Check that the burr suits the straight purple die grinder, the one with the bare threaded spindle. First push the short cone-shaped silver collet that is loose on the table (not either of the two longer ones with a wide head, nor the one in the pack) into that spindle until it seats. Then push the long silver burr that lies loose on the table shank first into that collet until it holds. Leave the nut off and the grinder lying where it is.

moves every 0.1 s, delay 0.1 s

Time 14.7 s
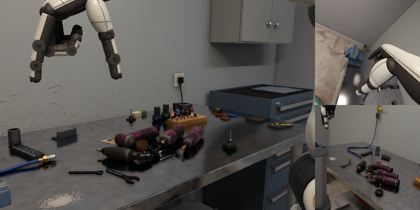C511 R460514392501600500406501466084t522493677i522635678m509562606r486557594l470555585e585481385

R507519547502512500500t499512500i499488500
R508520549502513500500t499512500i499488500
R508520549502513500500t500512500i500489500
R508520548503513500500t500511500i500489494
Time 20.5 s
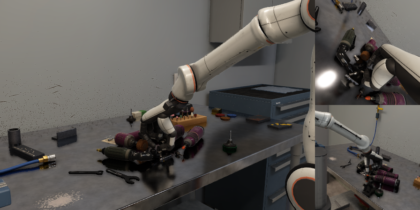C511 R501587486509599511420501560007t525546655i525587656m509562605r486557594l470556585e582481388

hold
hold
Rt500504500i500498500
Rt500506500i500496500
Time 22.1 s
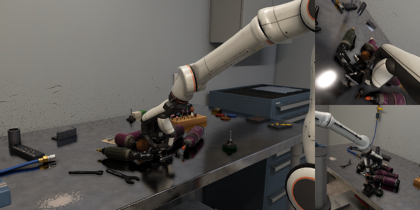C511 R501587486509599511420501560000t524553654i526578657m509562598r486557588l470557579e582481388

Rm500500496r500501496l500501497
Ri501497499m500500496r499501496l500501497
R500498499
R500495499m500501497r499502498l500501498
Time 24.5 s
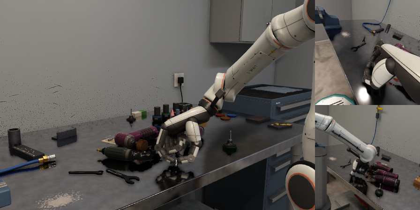C511 R514587450490591459403500523000t525554654i527578657m509563591r486559582l469559574e584481388

R501505502
R501504503
R501504504
R501503504
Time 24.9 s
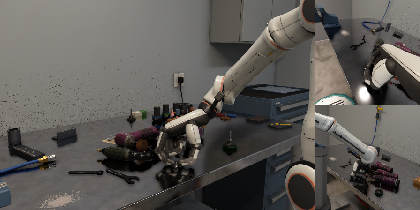C511 R514589451491590458403501523000t525553654i526578656m509563591r486560581l469559574e583481390

R501502503
R501502502
hold
hold
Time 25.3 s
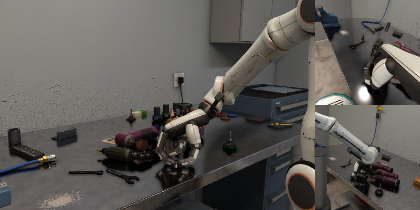C511 R514589452491590458403501523000t526554654i526578656m509563591r486560581l469559574e582481392

hold
Rt499502500i500498499
Rt500500501i500499500
R500501500t500499500i500501500
Rt500498500i500502500
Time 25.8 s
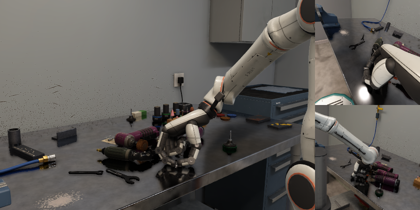C511 R514589452491590458403501523000t526553654i526578656m509563591r486560581l469559574e582481392

Rt500497500i500503500
Rt500496500i500503500
Rt499494501i499507501m500499505r500498503l500499502
Rt498493501i498508501m500500508r500498506l501496504
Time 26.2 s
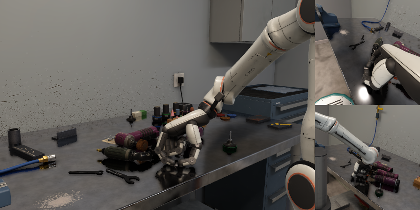C511 R514590453491590458403501523000t526550654i526581656m509563591r486560581l469559574e582481392

Rt498494501i498508501m500500509r500499505l501497505
Rt498495501m500500508r500500503l500499503
Rm500499505r500500503l501500502
Rt499500501i500501501m499500504r500499507l501500506
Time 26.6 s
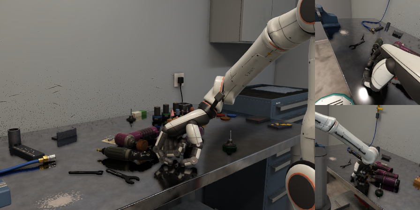C511 R514589453491590458403501523009t525545654i525588656m509562603r486558587l469556579e582481392

R500500499502500500500t500503500r500499505l501500505
R500497499506500499500t500506499i500497499m500500497r500500499l500501500
R500494498511500498500i500497499m500500495r500500496l501501496
R500491498514500497500r500500496
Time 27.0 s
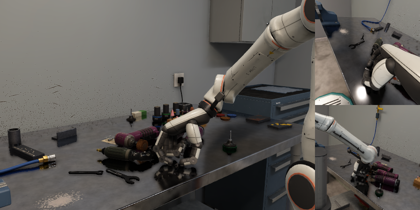C511 R514589453492593464403500523004t525549653i525587656m509562603r486557591l470556582e583481389

R500489499515500496500t500501500m500500495r500500496l501501497
R500490500516500496500t500497501i500501501m500500505r500500505l500499504
R500491501516500497500t500497502m500499505r500501505l500498504
R500491501516500497500i500500501m500500506
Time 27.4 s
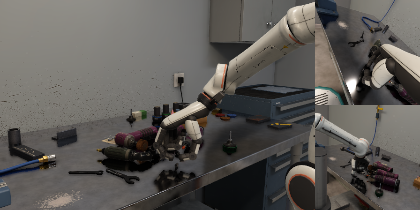C511 R515585454497599486403501523003t525549654i525586656m509561602r486557591l470556582e589481376

R500493501512500497500r500500502l500500502
hold
R500499500m500501501
hold
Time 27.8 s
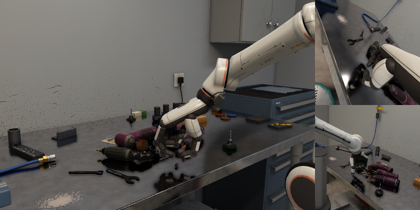C511 R515583455500600499403501523005t525548655i525586657m509562605r486557594l470555585e594483368

hold
R500500500501500500500
R499500499
R499502497
R498505495500499500500
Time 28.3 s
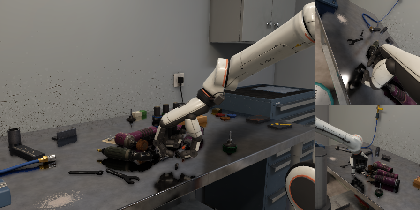C511 R515583455500600500403500523005t525548655i525586657m509562605r486557594l470555585e594483367

R497509493
R497511493500499500500
R498511495
R499509498
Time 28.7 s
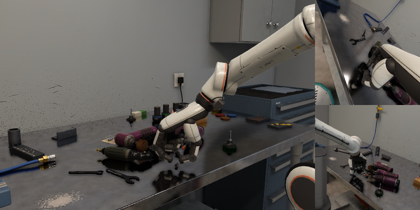C511 R514587453501600500403501522005t525548655i525586657m509562605r486557594l470555585e594483367

R500506499
R500504500
hold
R500502499
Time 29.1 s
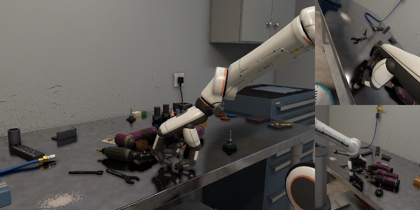C511 R514589452500600500402500522005t525548655i525586656m509562605r486557594l470555585e594483368

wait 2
Rt500505500i500496501
hold
Ri500496501
Rt499503500i500496501
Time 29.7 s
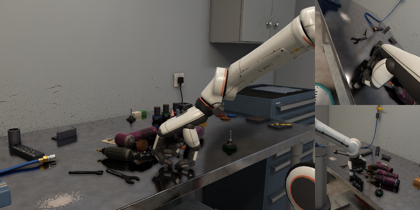C511 R514589452500600500403500522000t525551655i526583656m509562605r486557594l470555585e594483368

Rt499503500i500496501
Rt500503500i501496501
R501503500t501500499i500499500r500500499l501500499
Rt501502498i500498499m500500497r500500497l501501497
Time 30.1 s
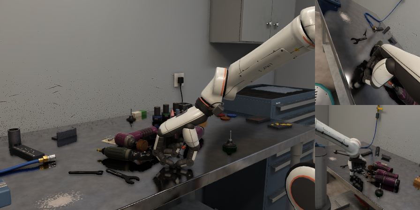C511 R514589452500600500403500522000t524554655i526579657m509562605r486557594l470555585e594483368

Rm500499495r500500496l501500496
Rt500504498i500497499r500500496l500500496
Rm500500495r500500496l500501497
hold
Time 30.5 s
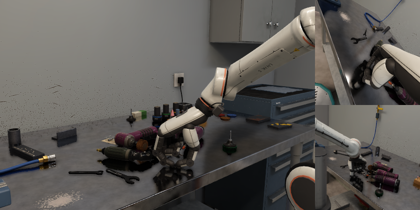C511 R514589452500600500403500522000t524554654i526579655m509561601r486557589l470556580e594483369

Rt501503499m500501497r499501497l500501498
hold
hold
R500500499
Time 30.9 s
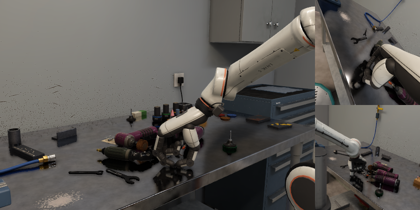C511 R514590452500600500403500522000t524554654i526579655m509562597r486558586l469557578e594483369

R500497499
R500491499
R500484501
R498480506501501500500t500504499m500500498r500501498l501500499
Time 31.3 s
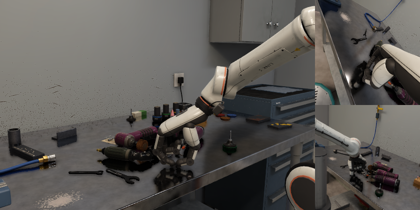C511 R514588452500600500402500522000t525554654i526578656m509562597r486558586l469557578e594483368

R495480514500503500500i501496498m500500497l501501498
R491484527500506500500t501505498m500501496r500501497l500501497
R487490539500508500500t501506498i501494498m500501497r500501497
R485493545500509500500t501506497i501494497m500501497r500501497l500501498
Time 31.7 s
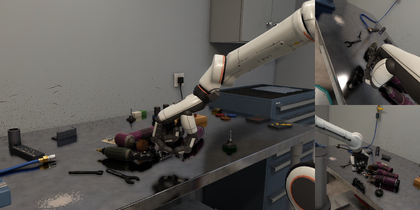C511 R512580459500600501404500527000t525554654i526578656m509563594r486558584l469558576e593482369

R485494546500510500500m500501497r500502497l500501498
R485497541501509501500
R486502534501507501500
R488506523
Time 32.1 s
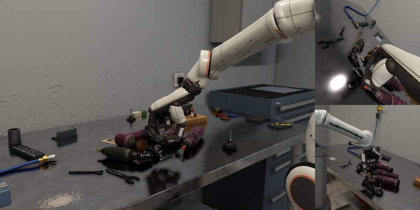C511 R506578478501600499408501539000t525555654i526578656m509564590r486560580l469559573e585481384

R491510514
R495512506
R498511502
R499508500
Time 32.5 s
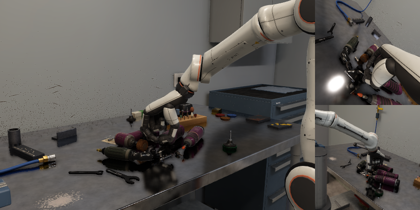C511 R502582485500600499409501542000t525555654i526578656m509564590r486560580l469559573e581481392

R500506500
hold
R500500499501501500500
hold
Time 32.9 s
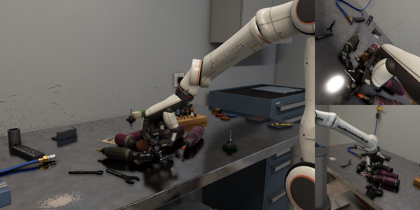C511 R502585486500600500409500542000t525555654i526578656m509564590r486560580l469559573e580481392

hold
R502500501
R503500501
R502500502
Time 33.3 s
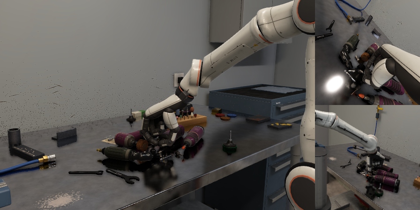C511 R502585486500600501410500543000t525555654i526578656m509564590r486560580l469559573e580481392

hold
R501500501
R501500501
R500501501
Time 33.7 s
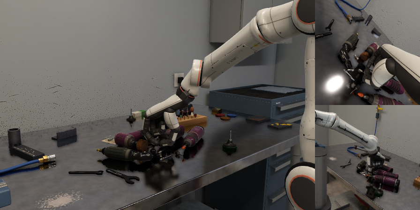C511 R502585487500600501410500543000t525555654i526578656m509564590r486560580l469559573e580481393

hold
R500501500
hold
R500500500
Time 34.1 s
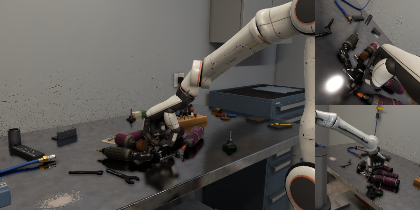C511 R502585487500600501410500543000t525555654i526578656m509564590r486560580l469559573e580481393

R500500500
R501499501
R502498502
R501498502
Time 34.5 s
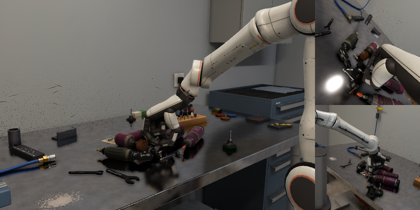C511 R503585488500600501410500543000t525555654i526578656m509564590r486560580l469559573e580481393

R501498502501499500500
hold
R501498502502500499500
R501498502
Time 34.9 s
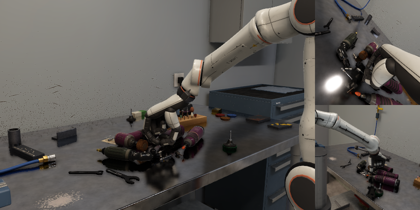C511 R503585489500600502409500542000t525555654i526578656m509564590r486560580l469559573e580481394

R501498502
hold
R500498500501500500500
hold
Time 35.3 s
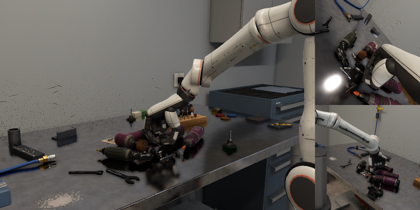C511 R503584490501600503409500542000t525555654i526578656m509564590r486560580l469559573e580481394

hold
Rt500504498i501495497m500500499l500500499
Rt500501499i500498499l500500499
Rt500499500i500501500m500500501l500500501
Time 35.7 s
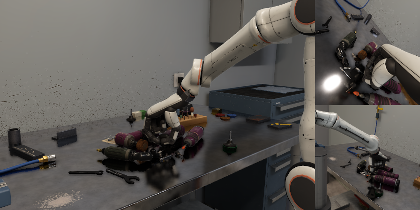C511 R503584490501600503409500542000t525554654i526578656m509564589r486560580l468559572e580481393

Rt500499500i500502500m500500501l500500501
Rt500498500i500502500
Rt500497500i499503500m500500501r500500501
Rt500496500i499504500m500498507r500498506l500500503
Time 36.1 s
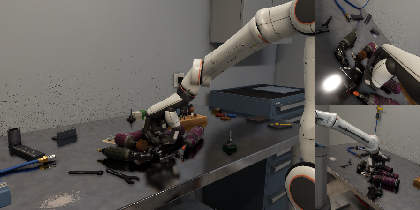C511 R503584490501600504409500542000t525552654i526581656m509564590r486561580l468559573e580481393

Rm500499508r500498505l502497507
Ri500502500m500499505r500496506l501498504
Ri500501500m499500503r500497505l502497505
Rm499500503r500498505l501498504
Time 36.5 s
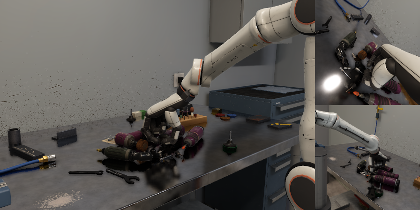C511 R503584490501600504409500542003t525549654i525584656m509562597r486557587l469557579e580481393

hold
Rm500500503r500500502l500500503
Rm500500503r500501502
Rm500500503
Rt500497500i500503500m500500503r500501502
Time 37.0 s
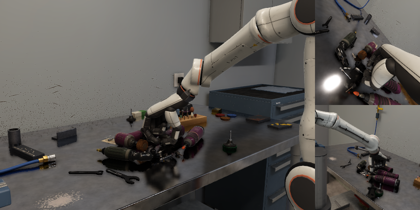C511 R503584490501600503409500542003t525549654i525585657m509562602r486556592l469555584e580481393

R500498499t500491500i499508500m500500503
R499495498500501500500t499486501i498513500
R499489498499504500500t497484505i497515505
R499484498499507500500t495484514i497516515
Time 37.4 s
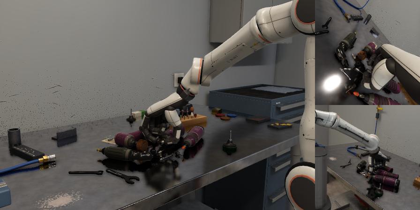C511 R503582489501600503411500545024t524535656i523599658m509562605r486557594l469555584e580481392

R500481498499511501500t497486518i498513519
R500480499499515501500t501486515i500511513
R501485500500517501500t501482508i500513505
R502491502501517501500t501486503i500514502
